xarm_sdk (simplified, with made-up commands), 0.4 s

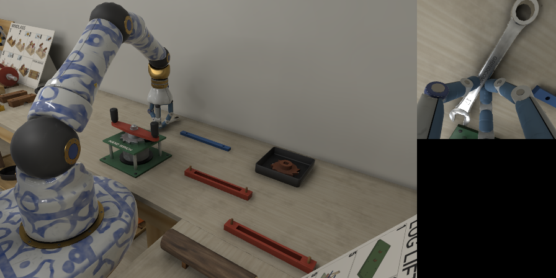R 547 321 25, 0 1 -100, 17 -99 -1, 5, tips 0 -19 146, 6 2 146, -5 2 146. Base. Camera -86 -556 517, 63 63 -46, 71 -70 3
arm.set_servo_cartesian([546.6, 320.7, 25.0, -179.4, 0.1, 9.8])
arm.set_gripper_position(28)
arm.move_thumb(0.0, -19.2, 145.8)
arm.move_index(6.4, 2.2, 146.0)
arm.move_middle(-4.6, 1.9, 146.0)
base.move(0.0, 0.0, 0.0)

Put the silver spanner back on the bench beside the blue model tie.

arm.set_servo_cartesian([546.4, 320.7, 27.6, -179.4, 0.1, 9.8])
arm.set_gripper_position(20)
arm.move_thumb(0.0, -10.6, 142.2)
arm.move_index(-7.5, -3.9, 137.4)
arm.move_middle(8.9, -5.1, 136.8)
base.move(0.1, 0.0, 0.0)
